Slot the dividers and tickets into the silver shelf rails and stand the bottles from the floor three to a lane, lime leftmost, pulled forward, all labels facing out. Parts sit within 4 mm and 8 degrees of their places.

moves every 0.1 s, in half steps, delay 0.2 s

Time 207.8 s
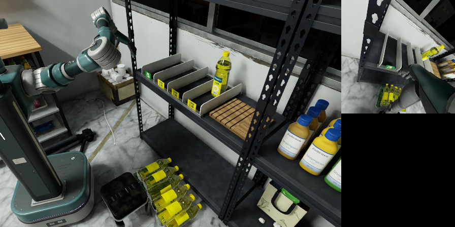C540 R438628528490599494596511526092t515493625i521600625m504600625r487601622l472600605e437589443

R498524499e502530501
R498534499e502540501
R498542499e502542501
R497550501e502544501
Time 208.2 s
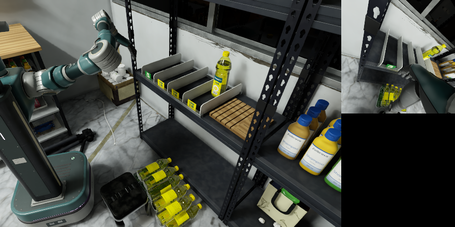C540 R438632528490599494596511526092t515493625i521600625m504600625r487601622l472600605e437592443

R499550502e502544501
R500542500e500542500
R498538499e500542500
R498538499e500544500
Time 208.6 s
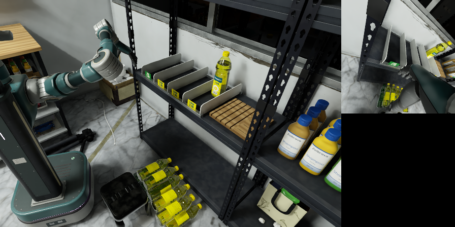C540 R438644528490599494596511526092t515493625i521600625m504600625r487601622l472600605e438603443

R498542499e502546501
R498540499e502542501
R498536499e500538500
R498538499e500540500
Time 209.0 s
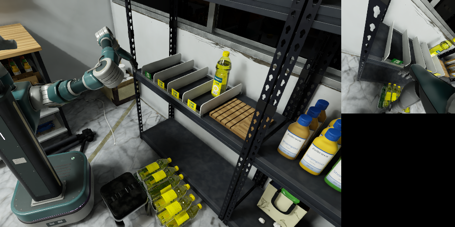C540 R438653528490599494596511526092t515493625i521600625m504600625r487601622l472600605e438613443

R498538499e502542501
R498536499e502540501
R497534501e500538500
R497538501e499540502
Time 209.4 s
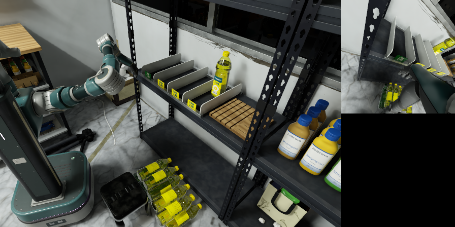C540 R438661528490599494596511526092t515493625i521600625m504600625r487601622l472600605e438621443

R500542500e500544500
R500544500e502546501
R498540499e502544501
R498538499e500542500
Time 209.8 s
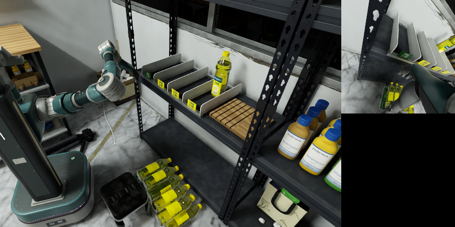C540 R438670528490599494596511526092t515493625i521600625m504600625r487601622l472600605e438630443

R498538499e500542500
R498538499e500542500
R498534499e502542501
R500524500e499536502
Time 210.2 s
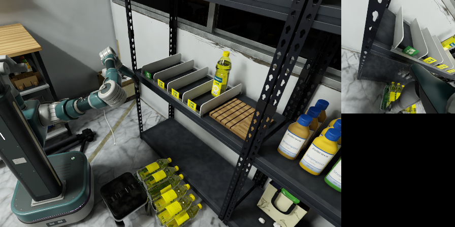C540 R438679528490599494596511526092t515493625i521600625m504600625r487601622l472600605e438639443

R500514500e499522502
hold
hold
hold
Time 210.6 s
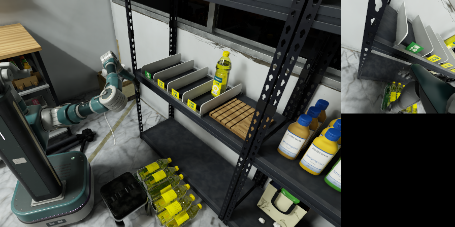C540 R438682528490599494596511526092t515493625i521600625m504600625r487601622l472600605e437644443

hold
R501526494492500498500
R505556487482498494500
R511586481475500492500
R515604474469502489500
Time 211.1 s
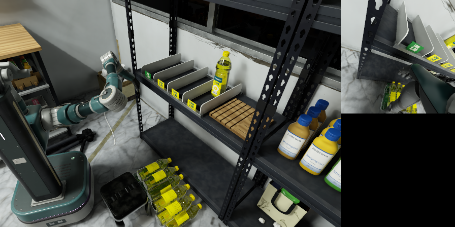C540 R438684527491599492596511526092t515493625i521600625m504600625r487601622l472600605e437644444

R517614471469502486500
R519616467470504485500
R522616466472510484500
R526616464474514480500e515530562
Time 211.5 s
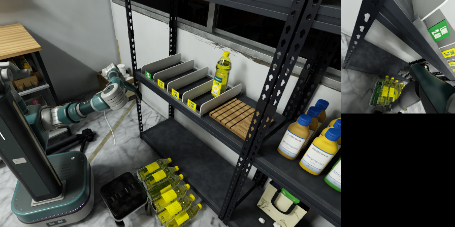C540 R442706521498596471597509523092t515493625i521600625m504600625r487601622l472600605e438644449

R531614463477520480500
R535612460483524478500
R540608456490532473500
R543604454495540469500
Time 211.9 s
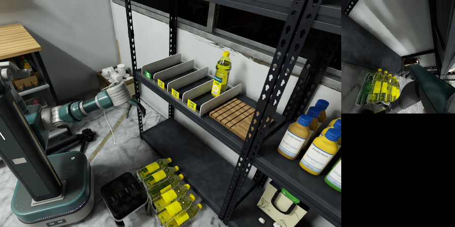C540 R448731513505588453599500512092t515493625i521600625m504600625r487601622l472600605e441649462

R546602453500546468500
R547602451503548467500
R547602451505550468500
R547604451504552470500
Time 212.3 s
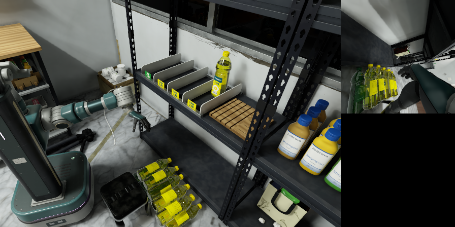C540 R459757501508584446595477479092t515493625i521600625m504600625r487601622l472600605e444667476

R544604452506554474500
R539604453507554476500
R532598454507544481500
R525592454505532487500
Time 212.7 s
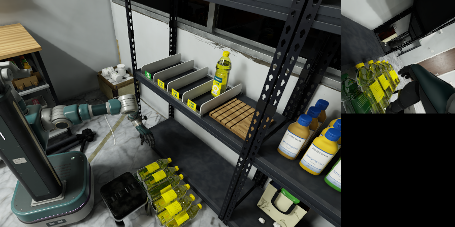C540 R467777492505584445576461448092t515493625i521600625m504600625r487601622l472600605e444681481

R517576459505522491500
R509562466503512495500
R503544474502504497500
R501528482501502498500
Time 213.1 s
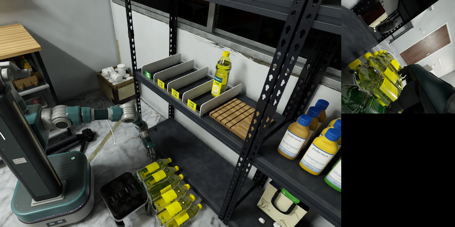C540 R473799481499585448554456428092t515493625i521600625m504600625r487601622l472600605e441701483

R502514489
R500508496
hold
R498500499
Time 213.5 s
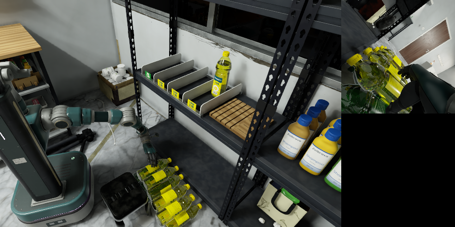C540 R473805478499586448552456427092t515493625i521600625m504600625r487601622l472600605e441704483

hold
hold
R501518491501498498500t500501500i500497500m500498500r500497500l500498501
R503538483501496498500t500504500i500496500m500496500r500496500l500497501
